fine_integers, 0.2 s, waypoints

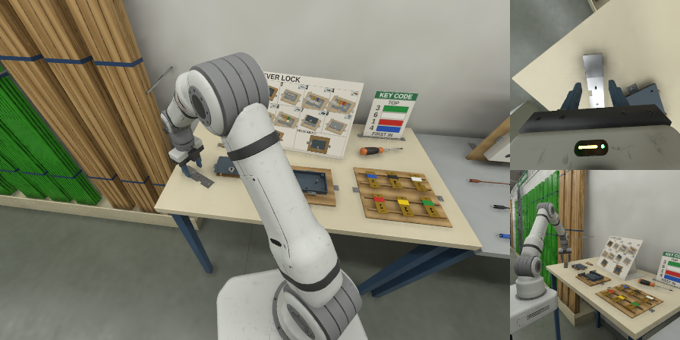R 555 284 923, 1 -1 -100, 73 -69 1, 50. Base. Camera 2 138 1506, 66 -11 -75, -16 -99 0
55536,28392,92254,28787,12390,75,5046,0,0,0

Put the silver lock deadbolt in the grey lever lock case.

55714,28544,92266,28726,12554,116,5046,16,0,1
